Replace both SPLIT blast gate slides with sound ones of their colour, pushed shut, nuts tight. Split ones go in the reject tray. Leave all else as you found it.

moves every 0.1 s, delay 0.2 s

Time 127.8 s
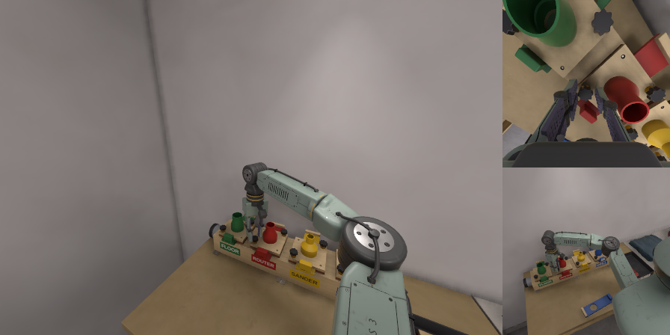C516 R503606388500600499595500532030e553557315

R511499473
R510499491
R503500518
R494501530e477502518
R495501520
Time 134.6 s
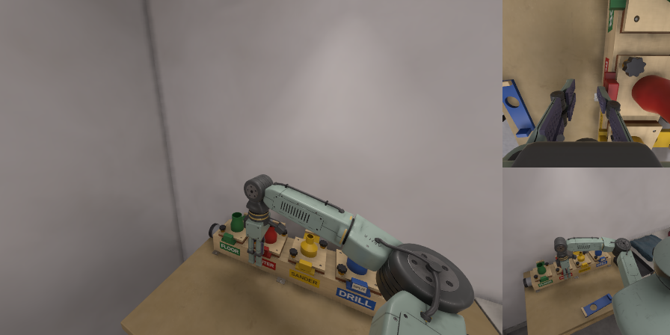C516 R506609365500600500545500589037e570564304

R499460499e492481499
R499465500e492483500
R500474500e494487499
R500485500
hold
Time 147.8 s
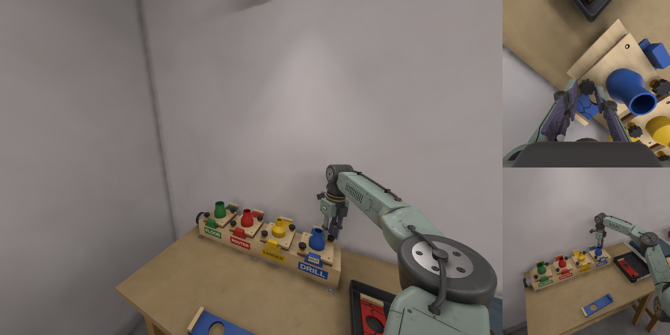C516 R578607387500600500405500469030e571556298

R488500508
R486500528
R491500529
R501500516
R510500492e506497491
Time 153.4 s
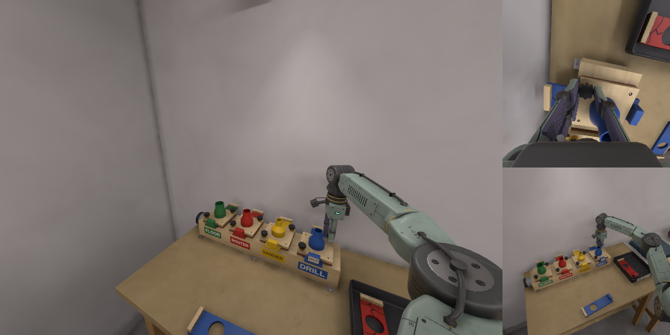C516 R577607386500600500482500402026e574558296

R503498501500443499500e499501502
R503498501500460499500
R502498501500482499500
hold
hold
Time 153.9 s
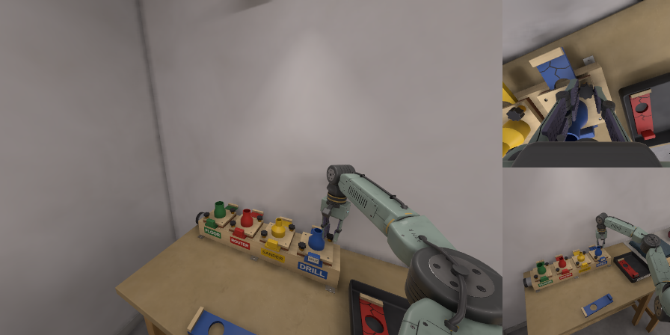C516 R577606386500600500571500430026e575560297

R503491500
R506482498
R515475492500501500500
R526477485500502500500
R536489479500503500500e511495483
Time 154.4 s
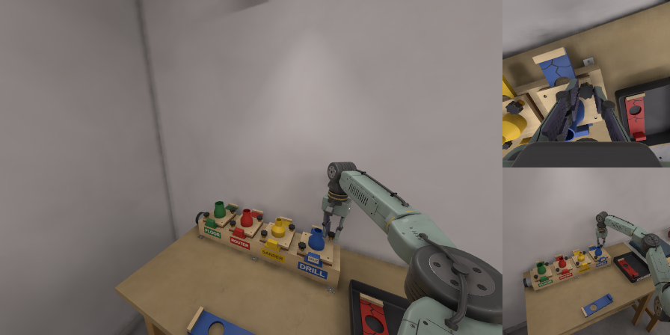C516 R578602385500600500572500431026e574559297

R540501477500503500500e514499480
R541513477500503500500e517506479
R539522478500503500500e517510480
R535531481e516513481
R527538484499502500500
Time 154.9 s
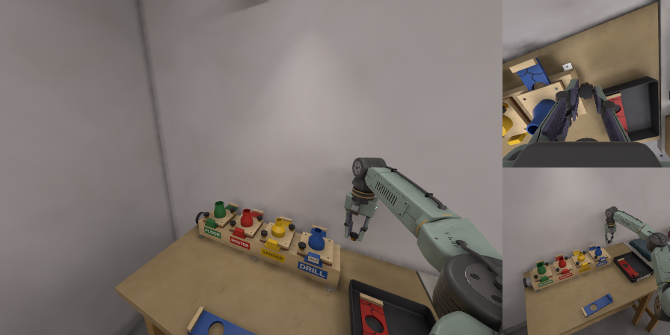C516 R595599376500600500569500427026e580557289

R519544489
R513548493500501500500
R506546497e509521492
R502542498e507518494
R500530500e503511497
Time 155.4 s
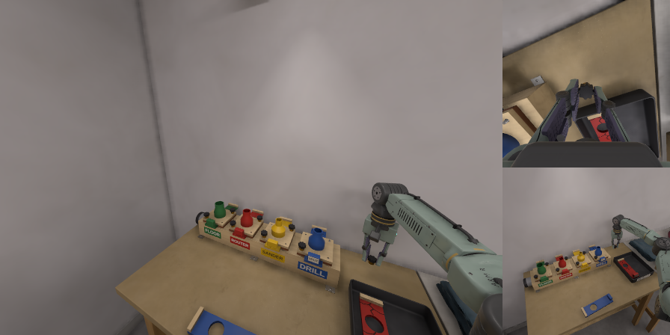C516 R608619368500600500567500425026e587567281

R500518500e502508499
R500506500
hold
hold
R500501500500500500512
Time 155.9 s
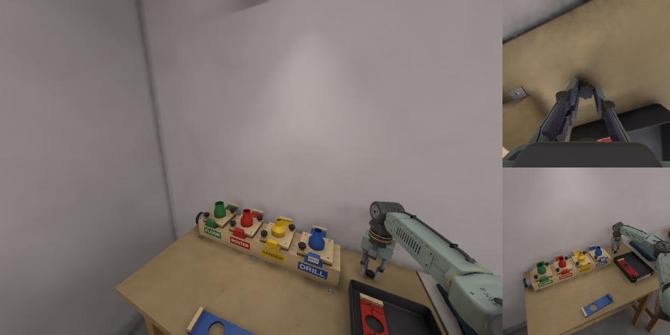C516 R609632368500600500566500425026e589573280

hold
hold
hold
R500498500
R500490500
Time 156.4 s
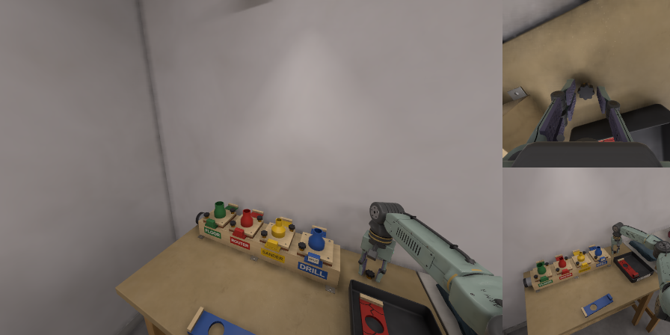C516 R609633368500600500566500425038e589573279

R500479500
R499465500
R498455500e494479504
R494450501e491474505
R488451502e490474506
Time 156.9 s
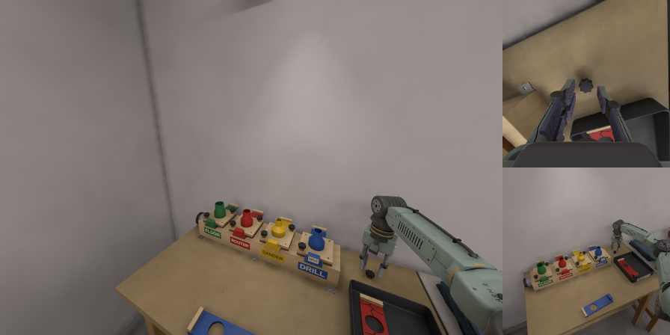C516 R608622368500600500566500425038e587568280

R479456503500501500500e491478505
R471459504e491479505
R463466505499501500500e490481504
R458475505499502500500e491484504
R452482506e492487504
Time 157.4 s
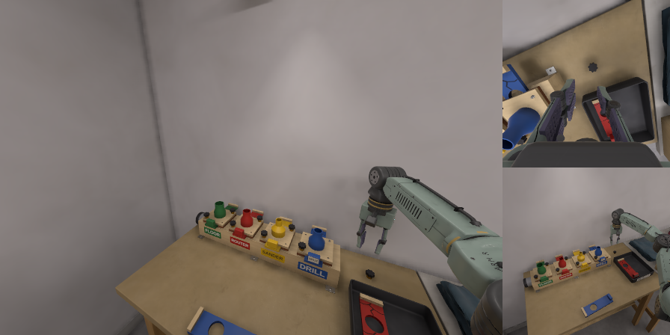C516 R599599369500600501566500425038e583556282

R450487506500502501500e493490505
R450491507500502501500e492491507
R450492507
R449492506500502500500
R449493506
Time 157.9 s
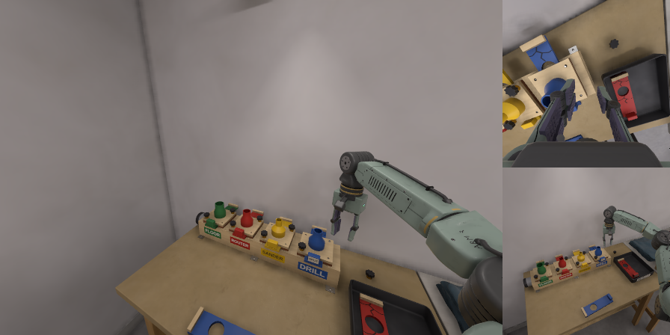C516 R577591372500600500563500422038e580551284

R451500506500502501500e489494512
R457508506
R469515504
R481519502500501500500
R493514501500501500500
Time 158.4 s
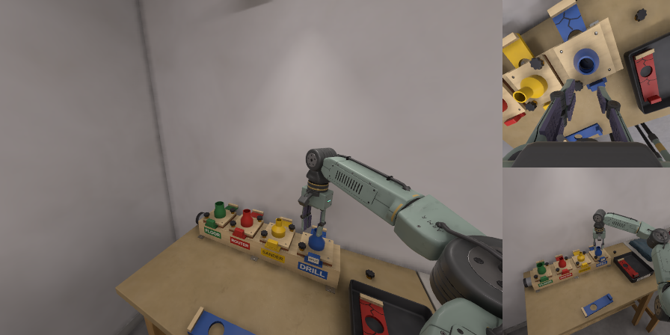C516 R552590375500600500561500421038e574548290

hold
hold
hold
R501506500
R501513501
R501521501
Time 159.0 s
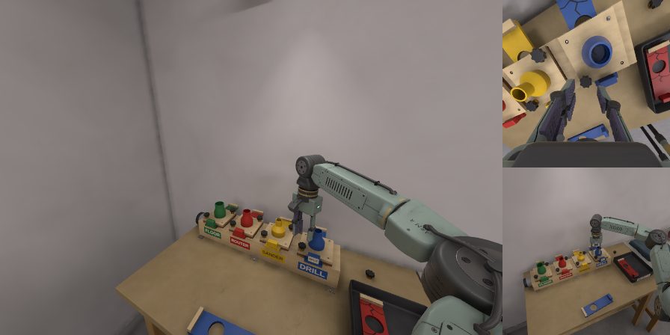C516 R547596376500600500560500420038e574550291

R500523501e504508499
R500519500e503506499
R500512500e502504499
R500506500e501501500
Re501501500
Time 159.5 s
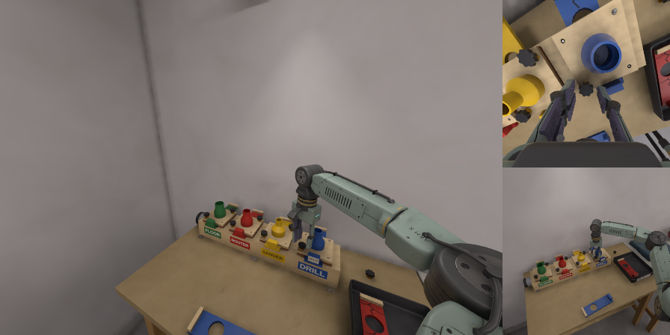C516 R547605376500600500560500420038e576554291

hold
R500499500500500501480
hold
R500500500500500500500
hold
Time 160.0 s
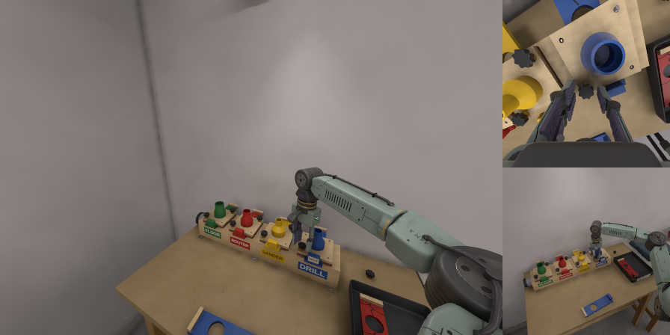C516 R547606376500600500560500420036e577555291

hold
hold
hold
R500500500500500500490
R500500500500496500500
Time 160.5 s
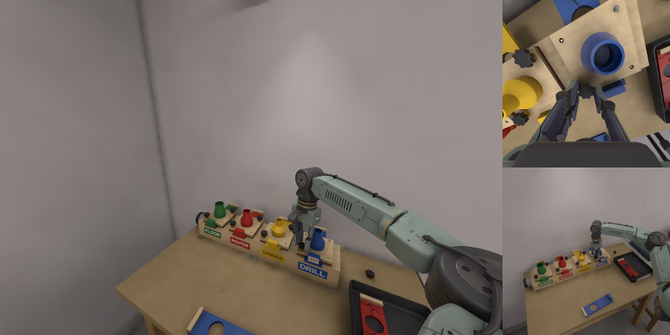C516 R547606376500600500560500420025e577555291

R500500500500477500500
R500500500500455500500e502508502
R500500500500443500500
R500500500500441500500e502510503
R500500500500441500500
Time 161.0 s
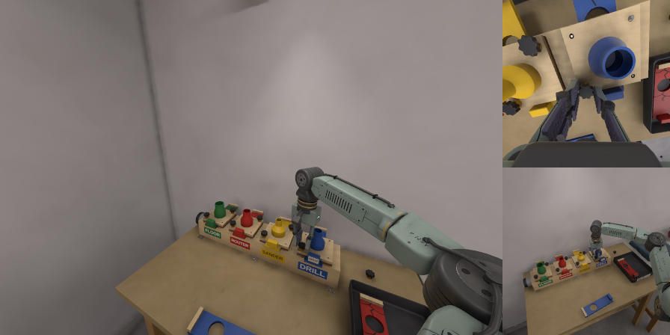C516 R547606376500600500581500441025e577557292

R500500500500445500500e502508501
R500500500500464500500
R500500500500485500500
hold
hold
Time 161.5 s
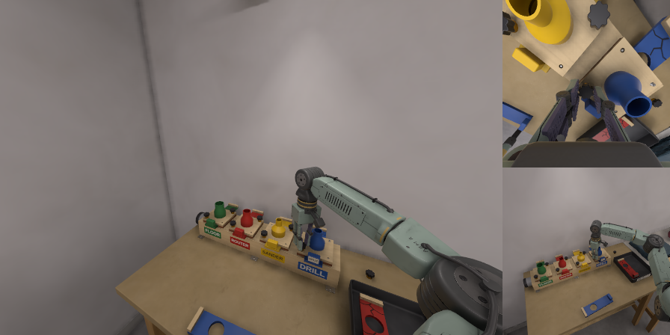C516 R547606376500600500596500529025e578561293

R501500500500500500510
R501500500500500500504
hold
hold
R499500498
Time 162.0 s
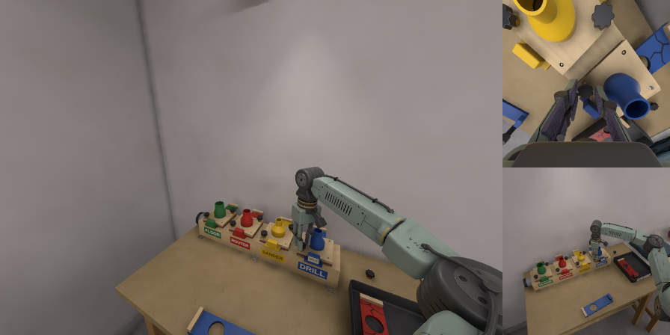C516 R547606376500600500595500531029e578561293

R499500493
R499500490
R494499506
R489499524
R493500525
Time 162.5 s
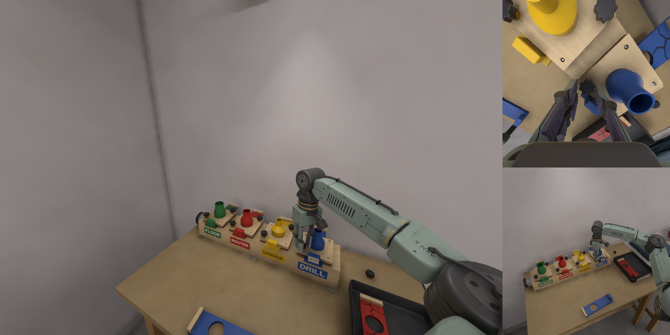C516 R547606374500600500595500531029e579561291

R503501512
R514500488e510497486
R513500472
R507500474
R496500489
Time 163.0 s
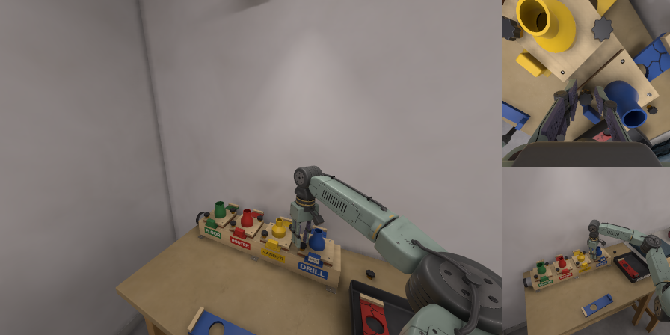C516 R547606378499600500595501531030e576562296

R489500512
R487500528
R493500527
R504500511
R513500488e510497485
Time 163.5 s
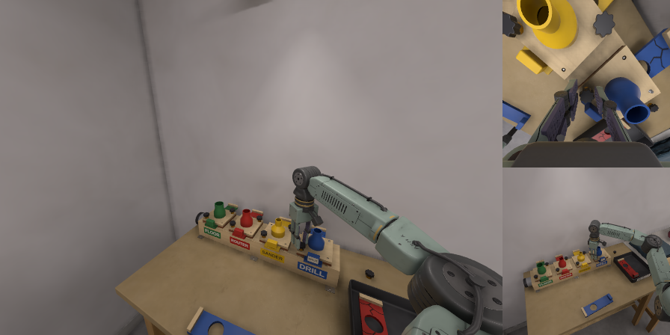C516 R545606380500600500595500531029e576562295

R514500471
R507500473
R496500489
R489500513
R487500528
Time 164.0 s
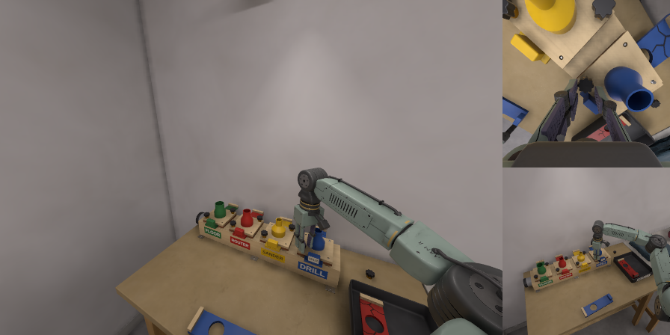C516 R547606373500600500595500531029e580561290

R493500526
R504500512
R513500488e511498485
R514500471e520496472
R507500473
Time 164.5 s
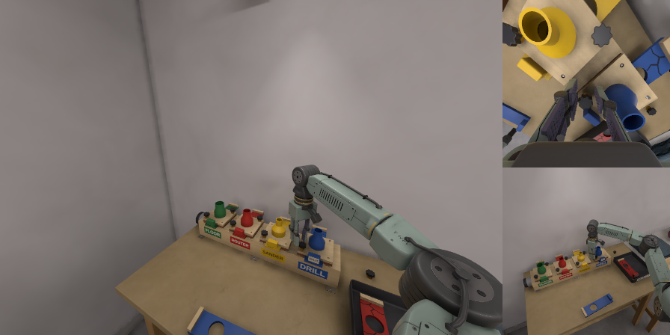C516 R546606380499600500595501531030e576562296

R496500489
R489500513
R487500529
R493500527
R503500512
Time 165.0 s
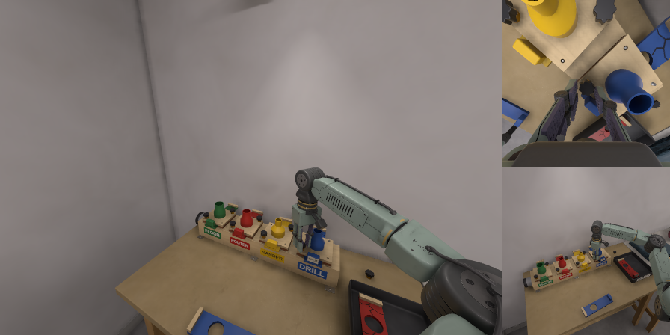C516 R546606376500600500595500531030e579561292

R514500487e511498485
R514500471e520497471
R507500473e516497476
R496500489e504498493
R488500513e490499513
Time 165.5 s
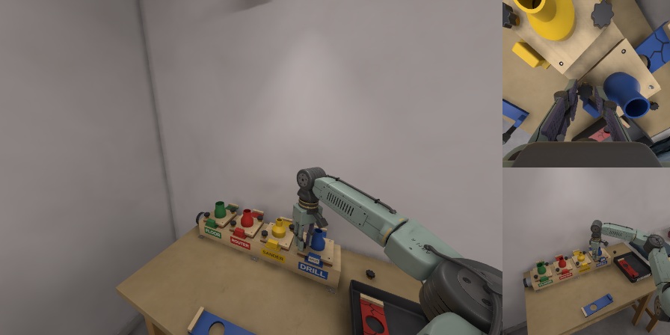C516 R548606374499600500595501531030e579561292

R487500529e480500527
R494500527
R504500511
R513500487
R513500472
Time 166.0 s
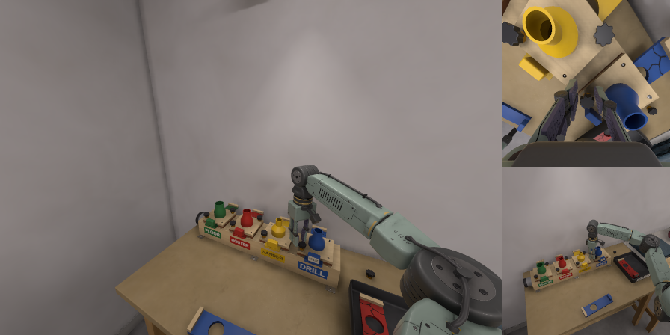C516 R546606381500600499595500531030e575561297

R507500481
R498501499
R496501507
hold
hold
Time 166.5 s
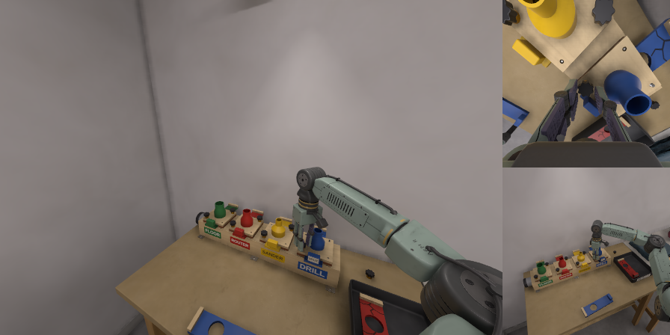C516 R547606376500600500595500531029e578562293

R500499500
R500500502
R498500511
R498500516e490498512
R504500500e501496497
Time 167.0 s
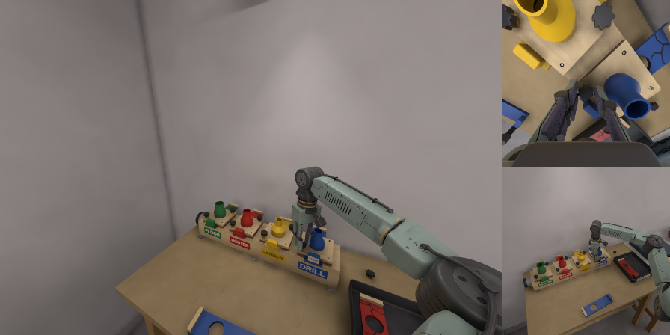C516 R547606377500600500595500531029e578562293

R511500479
R507500475
R497500488
R489500512
R487500528
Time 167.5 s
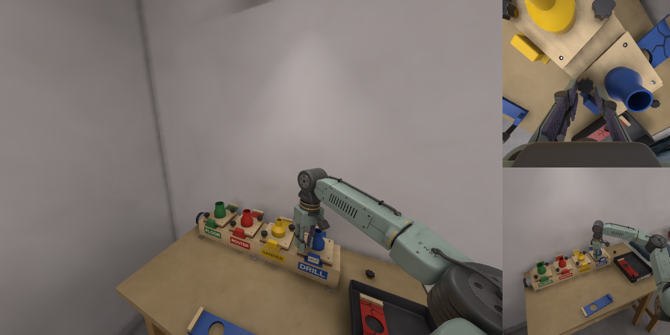C516 R548606373499600500595500531029e580561291

R493500527
R503500512
R513500488e510498486
R513500471e520497471
R508500473e516496476
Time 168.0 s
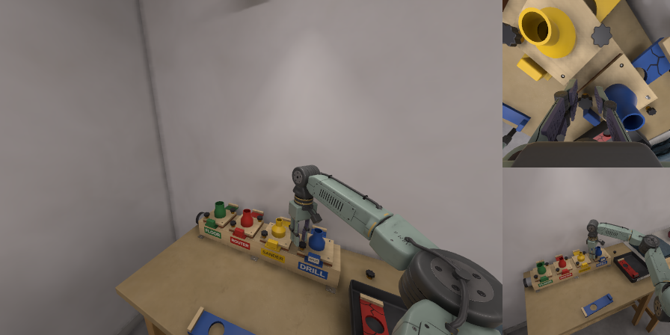C516 R546606381499600500595501531030e575562298

R497500488
R489500512
R486500528
R493500526
R504501511
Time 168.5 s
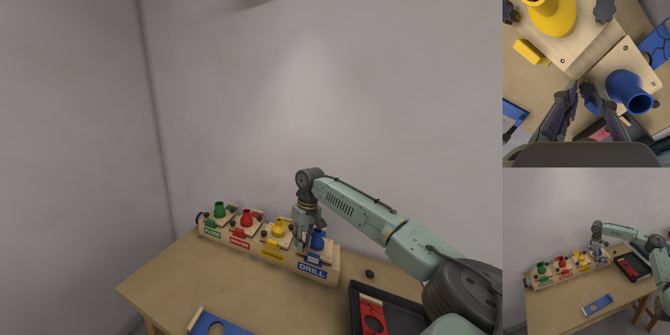C516 R546606377500600500595500531030e579561292

R513500488
R514500473e518497475
R508500482
R498500499
R495502507500500499493
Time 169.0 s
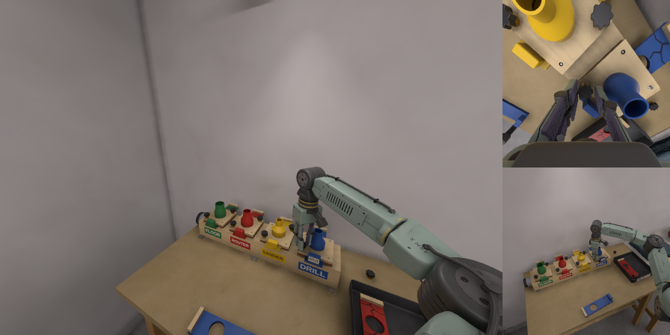C516 R548606375499600500595501531030e578561293

hold
R500500500
hold
hold
hold
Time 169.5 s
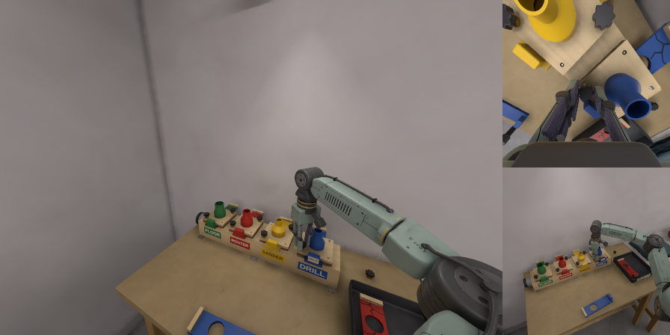C516 R547606376500600500595500531026e578561293

R500500500500488500500
R500500500500466500500e501505501
R500499500500448500500
R500499500500442500506e501507502
R500499500500440500500
R500499500500442500500e501507501
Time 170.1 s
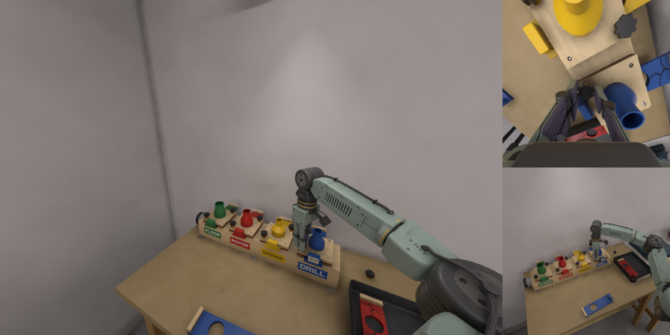C516 R547606376500600500576500565026e578563293

R500499500500441500500e500504501
R500498500500441500500e499493498
R500498500500440500500e499493498
R500498500500441500500
R500498500501453500500e501505501
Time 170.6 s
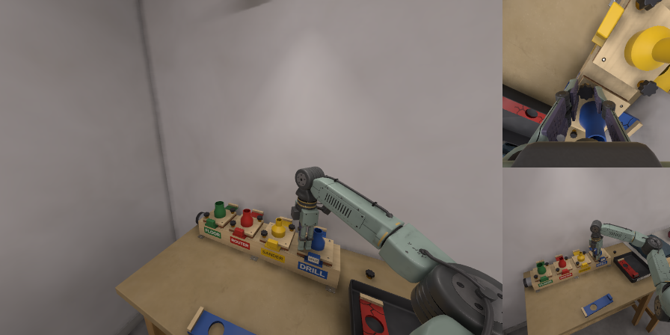C516 R547606376500600500483500598026e578565294

R501499500500475500500
hold
R500499500500498500500
hold
hold
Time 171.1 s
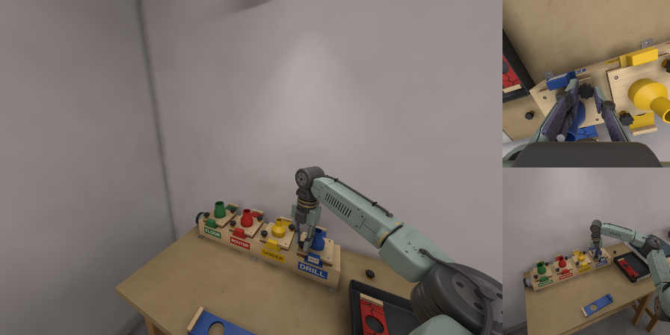C516 R547606376500600500428500570026e579566294

R500490499
R498483498500501500500
R492480492500508500500
R485490485500515499500e502490492
R479506479500521500500e507495488
R476522476500525500500e509503488
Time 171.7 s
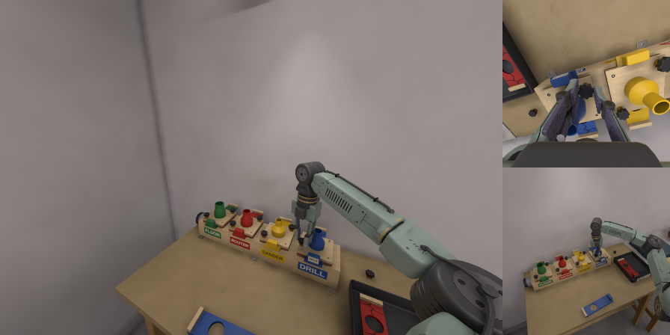C516 R546600375499600500431500572026e578563294

R476532475499526501500e510509489
R477537476499525501500e509510491
R480539480499521501500e508512493
R484542484500517500500e507514495
R490542490500511500500e505519499
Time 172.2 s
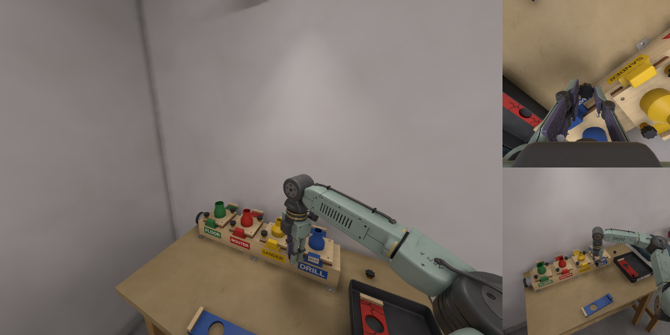C516 R534611364500600500465500594026e582564288

R494537495500506500500e504517500
R497527497e502513501
R499515499e502507499
R501506500e501503499
hold
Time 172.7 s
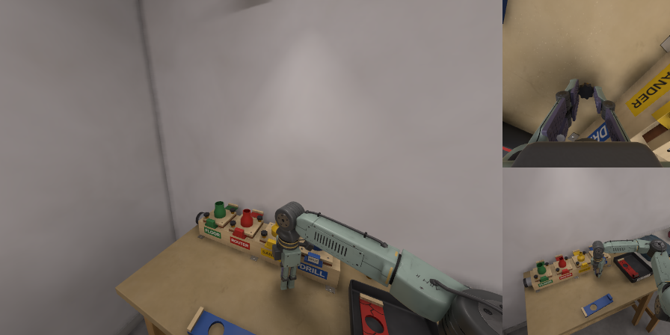C516 R529630359500600500483500599026e584572287

hold
R500500500
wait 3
R500500500500500500512
hold
hold
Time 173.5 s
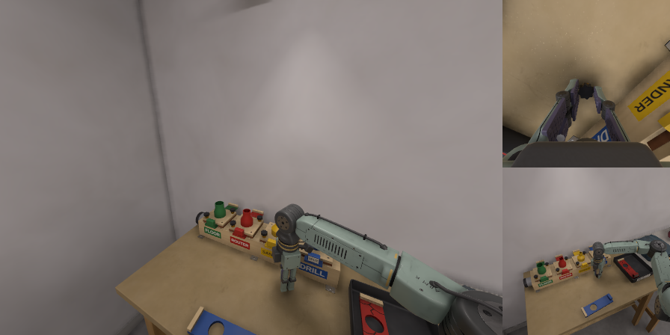C516 R529631359500600500483500599026e585572287

hold
R500500500500500500538
R500493500
R501483500
R501467501
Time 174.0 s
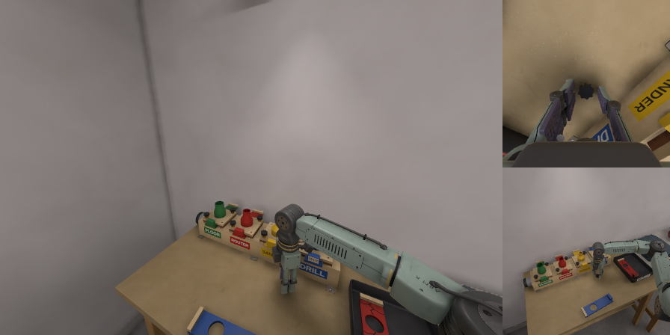C516 R529631359500600500483500599041e585572287

R502455502500501500500e495479500
R505448504500503500500e494473498
R509447506500505500500e493473498
R516451511500509500500e492476500
R522455515499512500500e491479502
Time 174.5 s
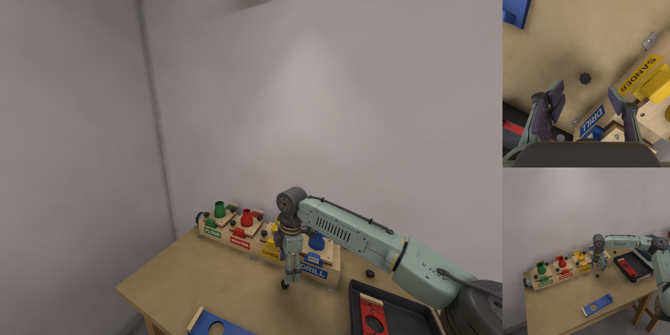C516 R530614359500600500485500599074e583564287

R529461520499516500500e490481504
R534468524500519500500e489484506
R538475526500521500500e489488508
R540480528501522500500e488491511
R540490527501522499500e489495513
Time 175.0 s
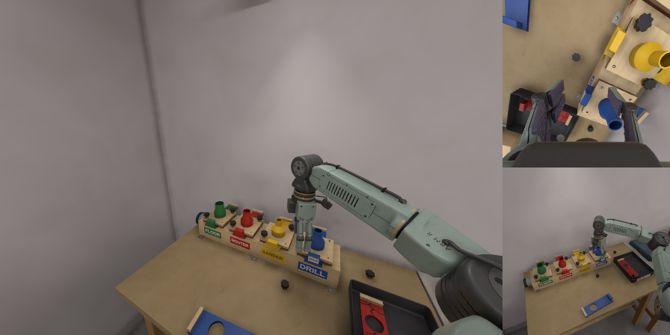C516 R542592368500600499508501600074e578554288

R538501526500521499500e490501514
R528519519500516499500e497509510
R515538510501508499500e507517502
R505548504501503499500e512522497
R502547501e512521497
